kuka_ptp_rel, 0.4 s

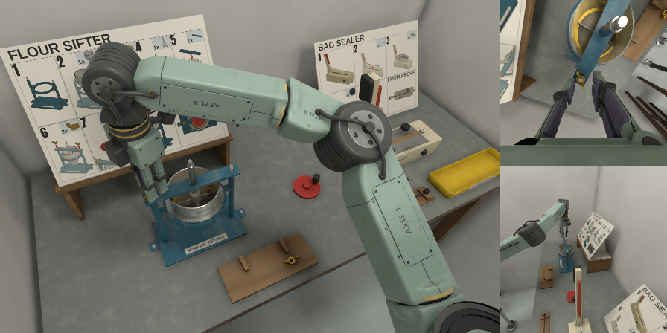R joints 20 118 -88 71 -63 102 130, 761 193 236, -1 0 -100, -97 -25 1, 29. Torso joints 595. Base. Camera 343 288 756, 50 -42 -76, -60 -80 4

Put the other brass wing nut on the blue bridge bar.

PTP_REL {A1 12.28, A2 -1.05, A3 9.74, A4 17.07, A5 0.66, A6 0.10, A7 6.72}
SET_torso({t1 -1.1})
